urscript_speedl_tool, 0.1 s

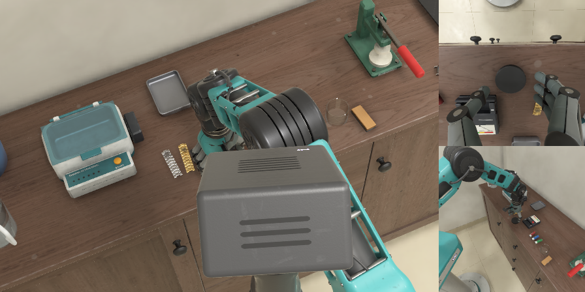R -95 1201 713, -1 100 -1, -91 -1 -42, 66, tips 0 -41 122, 19 40 123, 0 40 123, -19 40 123. Camera 1244, -7 85 53, 100 8 0

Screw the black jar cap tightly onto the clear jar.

speedl(in_tool([0.008, -0.019, 0.059, 0.00, 0.00, 0.00]), a=5)
rq_move(94)
set_thumb([0.000, 0.000, 0.000])
set_index([0.000, 0.000, 0.000])
set_middle([0.000, 0.000, 0.000])
set_ring([0.000, 0.000, 0.000])
